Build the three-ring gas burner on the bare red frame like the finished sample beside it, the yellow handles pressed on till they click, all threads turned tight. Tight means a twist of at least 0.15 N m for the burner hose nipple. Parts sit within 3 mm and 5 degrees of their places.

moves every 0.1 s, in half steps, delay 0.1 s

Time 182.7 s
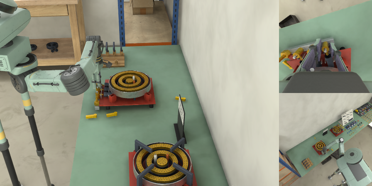C534 R443742625501600500520500598026e435681536

R500478500
R502452499
R504428495500498500504e486472498
R510424480500494500500e479476486
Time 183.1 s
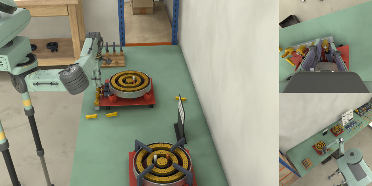C534 R443736625501600500520500598026e434680536

R520436460499488502500e474490474
R537460430499480502500e467518449
R548484406499474502500e461540434
R557496390500468500500e449538431
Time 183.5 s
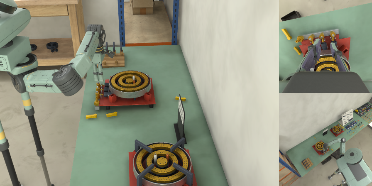C534 R449724615501600500509500600030e429678530

R559502384500466500500e437516438
R560510382498466499500e433508443
R558520386498468499500e440504455
R553538397498470499500e453520461
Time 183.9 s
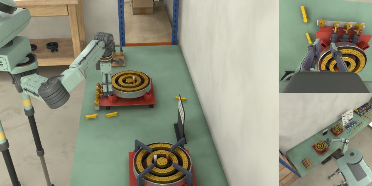C534 R461725591500600501486499599030e417683517

R544554415498476499500e471536471
R528564446498484499500e485542479
R514562473500492500500e493536488
R505544491
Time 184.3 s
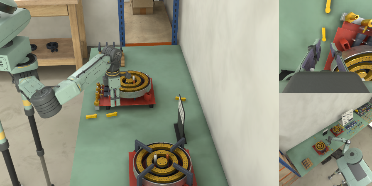C534 R469736576500600500471499596030e410690510

R501522498
R500510500
hold
hold
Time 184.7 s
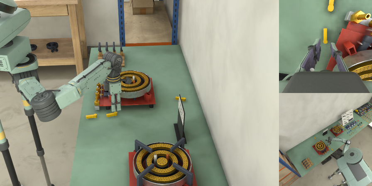C534 R469741575500600501471499596030e410693509

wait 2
R499504502498498499500
R499512502
R499524502
R500534500
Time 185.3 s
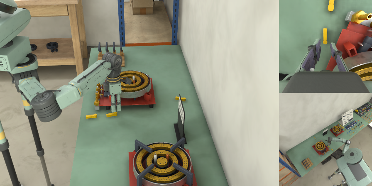C534 R469742576500600500470500595030e410694509

R498538499
R499536498e499514498
R500528500e499510498
R500516500e500504500
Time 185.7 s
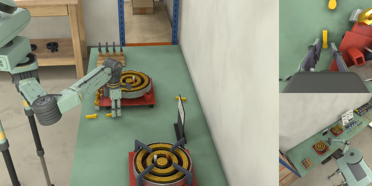C534 R469750576500600500470500595030e410697508

R500506500
hold
R500502500500500500470
hold
hold
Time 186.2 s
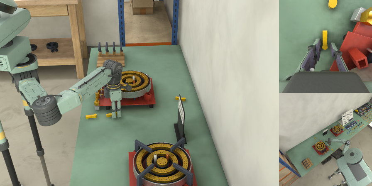C534 R469751576500600500470500595030e410698508

R501502498
hold
hold
hold
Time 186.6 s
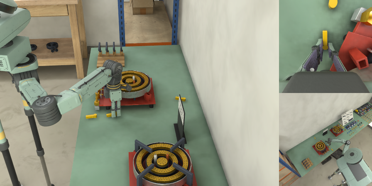C534 R469751576500600500470500595014e410698508

hold
hold
hold
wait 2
R500502500
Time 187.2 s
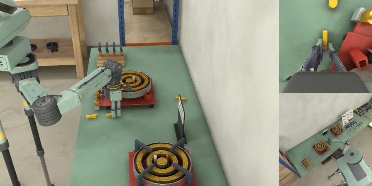C534 R469751576500600500470500595014e410698508

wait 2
R500494500
R500484500
R499458502
R494432507500502500500e500464506
R481418523500506500500e501448511
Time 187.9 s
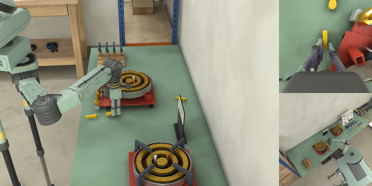C534 R469747576500600500470500595014e410697508

R462420543500512500500
R440440568500516500500
R423462586499522502500e516454523
R419484591499524502500e519454527
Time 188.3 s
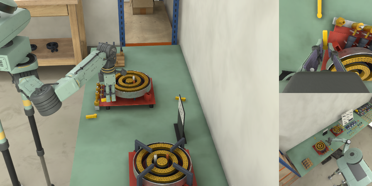C534 R462732584501600500477501597014e411687511

R422496588501522502500e523458530
R442504564502516501500
R463508541502512501500
R484514520
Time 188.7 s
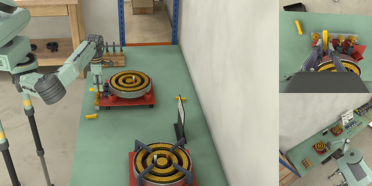C534 R446730601501600499492501600014e415678517

R494518507
hold
R500504500
hold
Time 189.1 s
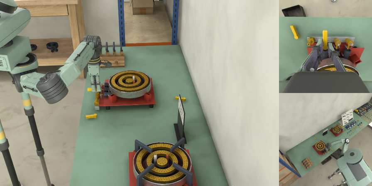C534 R444732603500600500494500600014e416678518

R502502501
hold
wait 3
R502500499500502500500
R502502499
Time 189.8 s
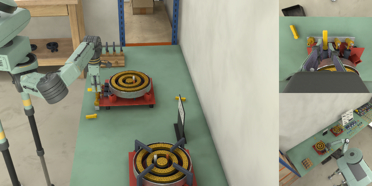C534 R444733603500600500494500600014e416679518

R502506499
R500510500
R500512500
R500512500
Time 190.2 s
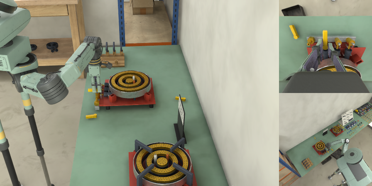C534 R445734603500600500495500600014e416679518

R500512500
R500512500
R500508500
hold
